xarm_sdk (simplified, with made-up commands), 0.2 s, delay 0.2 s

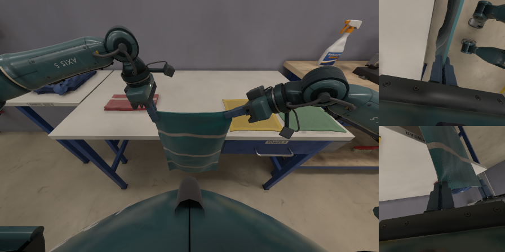R 420 -128 1005, 39 63 -67, -77 62 13, 4. L 429 116 990, 0 -14 -99, -100 -2 0, 3. Base. Head 0 46. Camera 110 0 1269, 70 0 -72, 0 -100 0
right.set_servo_cartesian([420.0, -128.1, 1005.5, 168.9, 46.9, -137.0])
right.set_gripper_position(29)
left.set_servo_cartesian([429.4, 116.2, 990.1, -180.0, -8.0, -88.6])
left.set_gripper_position(24)
base.move(0.0, 0.0, 0.0)
head.move(0.0, 45.8)

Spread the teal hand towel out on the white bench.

right.set_servo_cartesian([419.9, -128.1, 995.9, 168.9, 46.9, -136.9])
right.set_gripper_position(47)
left.set_servo_cartesian([428.6, 116.2, 981.0, -179.9, -8.0, -88.6])
left.set_gripper_position(0)
base.move(0.1, -0.1, 0.0)
head.move(-0.1, 45.8)
